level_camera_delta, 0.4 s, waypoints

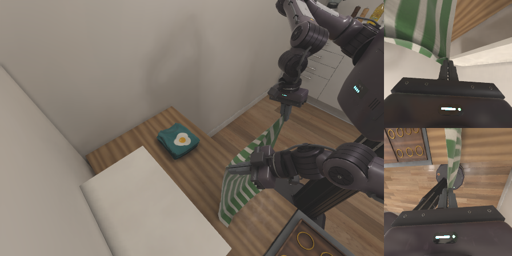R 340 506 491, 17 97 -19, -64 25 72, 2. L 114 512 276, -75 62 25, -32 0 -95, 2. Base. Camera 1725, -2 75 66, 100 3 0

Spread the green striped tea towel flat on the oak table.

R477525526500500500498 L477524526502500506498 B500500500
